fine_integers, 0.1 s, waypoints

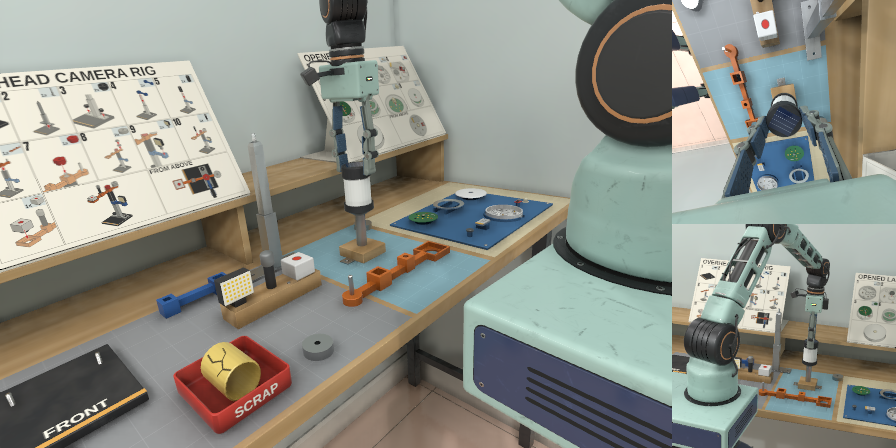R 563 -151 1048, 0 1 -100, 99 14 0, 56. Base. Camera -57 391 1227, 74 -57 -35, -64 -77 -9
56331,-15110,104801,-20593,-23650,-28,5565,0,0,0

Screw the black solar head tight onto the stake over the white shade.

56426,-15253,104686,-28912,-12308,82,4970,59,86,-1
